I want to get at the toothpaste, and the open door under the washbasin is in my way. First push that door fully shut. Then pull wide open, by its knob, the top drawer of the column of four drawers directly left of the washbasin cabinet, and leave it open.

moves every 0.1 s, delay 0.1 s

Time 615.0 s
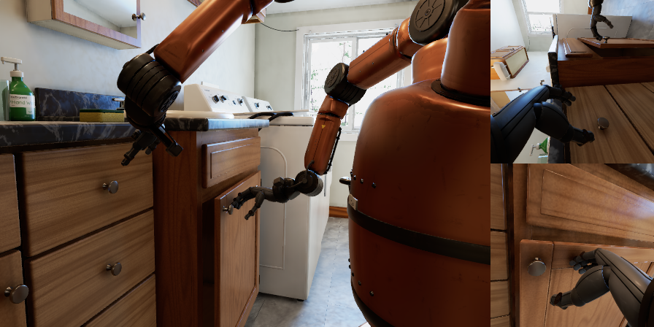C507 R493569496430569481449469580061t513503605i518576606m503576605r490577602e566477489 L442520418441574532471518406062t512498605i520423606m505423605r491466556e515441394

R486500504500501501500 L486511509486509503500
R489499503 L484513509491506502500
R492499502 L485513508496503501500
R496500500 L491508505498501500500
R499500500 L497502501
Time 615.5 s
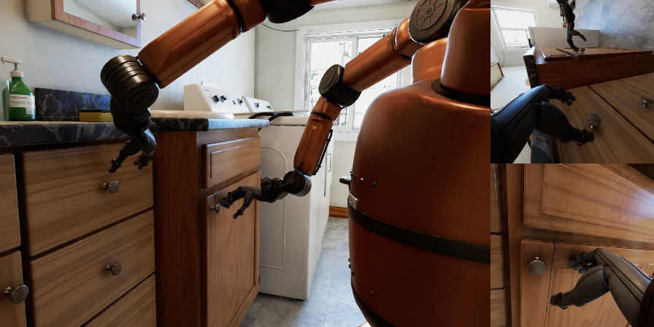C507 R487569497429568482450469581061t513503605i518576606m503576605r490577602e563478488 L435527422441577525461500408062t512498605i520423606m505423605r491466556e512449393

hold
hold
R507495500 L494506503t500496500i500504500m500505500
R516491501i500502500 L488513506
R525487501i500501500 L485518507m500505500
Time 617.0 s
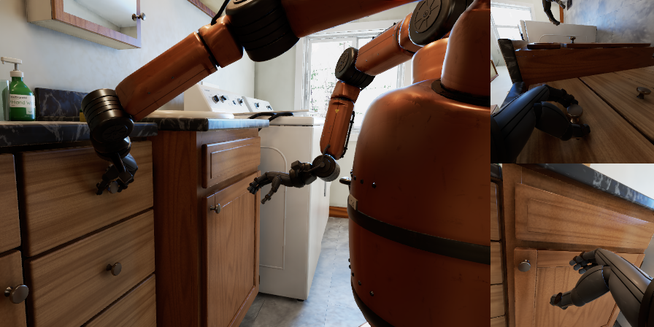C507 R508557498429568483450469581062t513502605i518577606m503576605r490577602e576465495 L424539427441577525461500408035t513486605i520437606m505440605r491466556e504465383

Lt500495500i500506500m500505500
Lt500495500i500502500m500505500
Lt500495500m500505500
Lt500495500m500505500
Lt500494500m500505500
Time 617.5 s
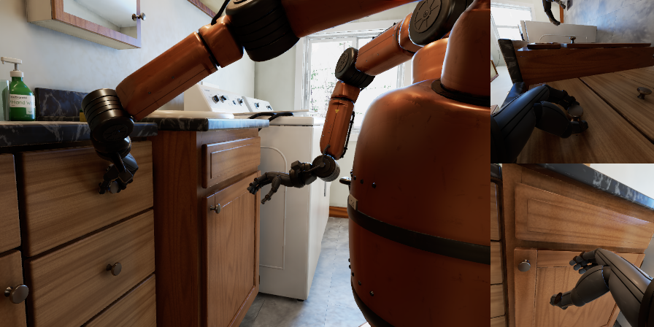C507 R508557498429568483450469581062t513502605i518577606m503576605r490577602e576465495 L424538427441577525461500408022t513479605i520441606m505448606r491466556e504465383

Lt500495500m500501500
Lt500494499m500500499
Lt500494499
Lt500497499i500504499m500504499
L501499500t501491497i499508498m500508497r500500498
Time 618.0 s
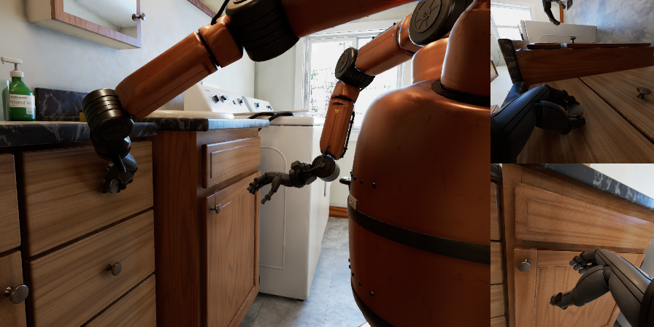C507 R508557498429568482450469581062t513502605i518577606m503576605r490577602e576465495 L424538427441577525461500408015t513472604i520441606m505448606r491466556e504465383

L506499498t501490496
L513499495t501488496i499508498m500508497r500500497
R501499500 L523499492t503487495i499509497m499508496
L533498489t505484494i499510497m499510495r500500498e519480523
L545498485t506482493i499510497m499511494r500500498e524478527
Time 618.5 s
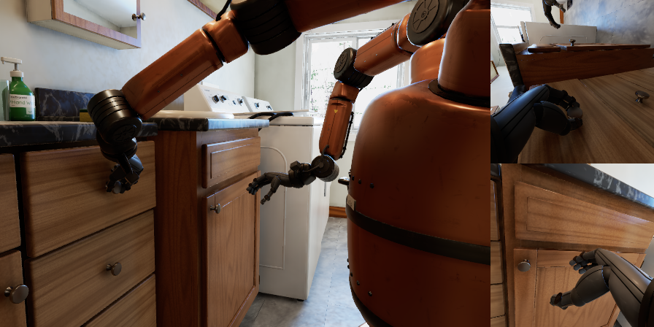C507 R508558498429568482450469581062t513502605i518577606m503576605r490577602e576465495 L432539425441577525461500408010t509470603i520444605m505450606r491466553e509459390

Re500500500 L547497483t505482493i499510497r500500498e526478525
L547497484r500500498e525480522
L548497483t504485495i498509498m500510496r500500498e525481519
L549497483t505483493i498510497m500511495r500499498e525483517
L549497483r500499498e524486515
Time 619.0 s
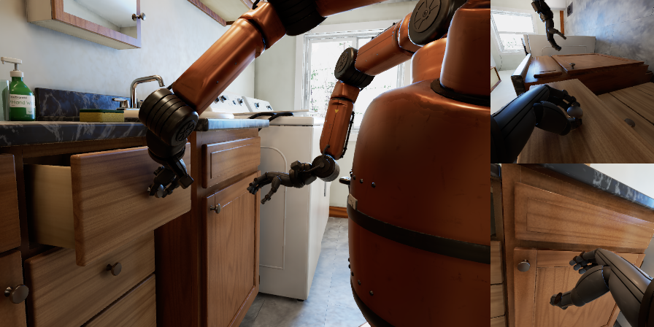C507 R508558498429568482450469581062t513502605i518577606m503576605r490577602e576465495 L455539417441577526460500408010t508469603i520444605m504450606r492466550e520451399

L548497483t507483494r500499498e522490513
L548497483i498511497e522491512
L548497483500499501500e522492511
L545497484e518494508
L539497486r500499499e516496507
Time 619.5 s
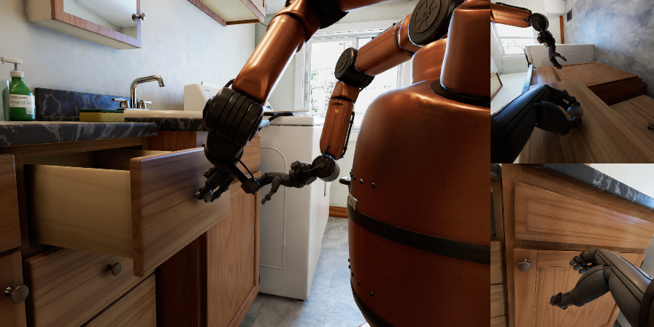C507 R508558498429568482450469581062t513502605i518577606m503576605r490577602e576465495 L483539408441577525460500408010t507469603i521443605m505450606r491465548e533445407

L532497489e514498506
L524497491
L516497493
L508497496
L503498498t507484494i497513496
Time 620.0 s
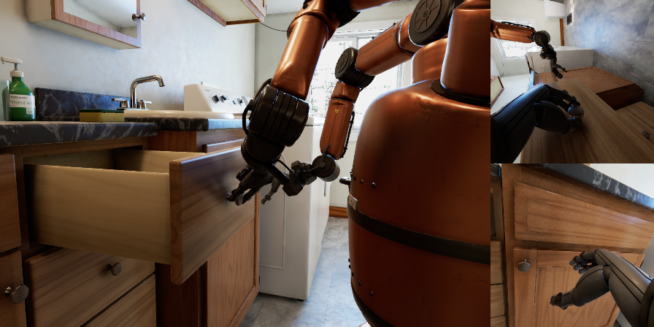C507 R508557498429568482450469581062t513502605i518577606m503576605r490577602e576465495 L494539404441577526460500408009t508468603i521443606m504450606r491464547e538445409

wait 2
L500497498t504493497i498507498m500506497
Lt500499500i501500500m500499500
Lt500502500i500498500m500498500
L500497499t500505500i500496500m500496500
Lt501513500i499491499m500488499r500501502
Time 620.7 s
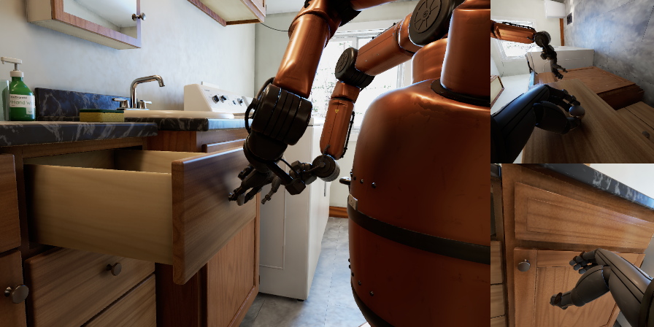C507 R508557498429568482450469581062t513502605i518577606m503576605r490577602e576465495 L495538404441577525460500408010t508468603i522441606m504449606r491464547e538445409

L500498499t504529501i500479499m500476499r500501504
L505494497t504530501i499476499m500476500r500500505
L511489495t503521501i499488500r500501505
L516486490500502500500t502509500i499499500m501493500r500501504
L518486485500504500500t501502500r500501503
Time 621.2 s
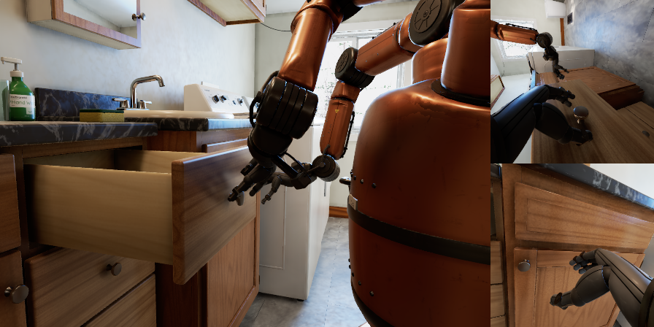C507 R508557498429568482450469581062t513502605i518577606m503576605r490577602e576465495 L497535403441577525461500408065t511498604i521417605m505423606r491465552e539442409

L517492480500509500500r500501502
L516498477500515500500i500501500e485514497
L515502475500517500500r500500501e473514490
L515504474500516500500e467509485
L512504478500513500500e471506485
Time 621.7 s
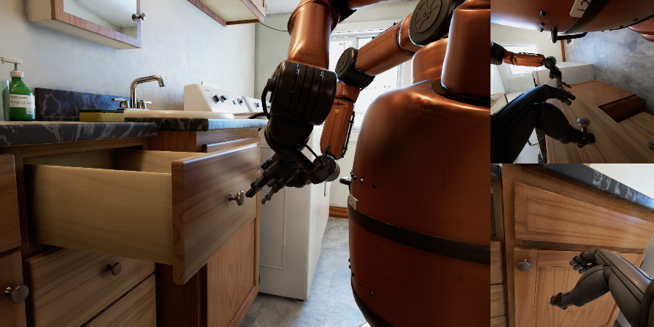C507 R508557498429568482450469581062t513502605i518577606m503576605r490577602e576465495 L508532391448577538440500420066t512500604i520421606m505421606r492466555e530446405

L508503485500509500500e479502488
L504501493e488499492
L502500498500501499500e496499497
hold
hold
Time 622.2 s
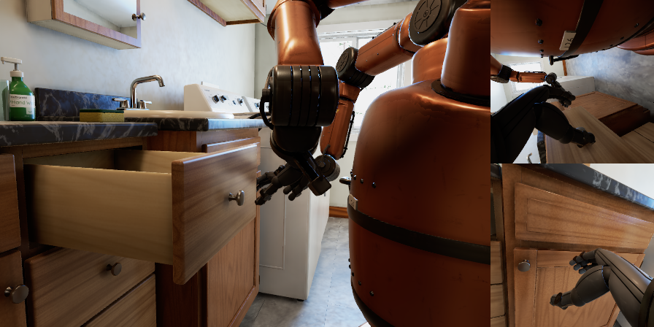C507 R508557498429568482450469581062t513502605i518577606m503576605r490577602e576465495 L511533385453577544432500427066t512500604i520421606m505421606r492466555e524446402

hold
hold
hold
hold
hold
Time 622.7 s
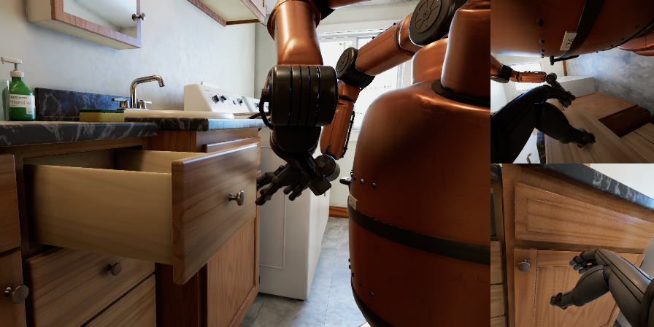C507 R508557498429568482450469581062t513502605i518577606m503576605r490577602e576465495 L511533385453577544432500427066t512500604i520421606m505421606r492466555e524446402

hold
hold
hold
hold
hold
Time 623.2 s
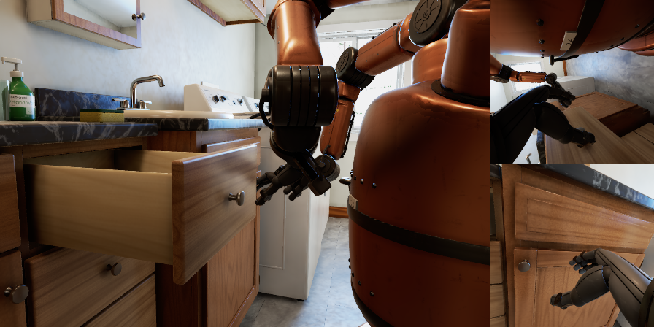C507 R508557498429568483450469581062t513502605i518577606m503576605r490577602e576465495 L511533385453577544432500427066t512500604i520421606m505421606r492466555e524446402

done
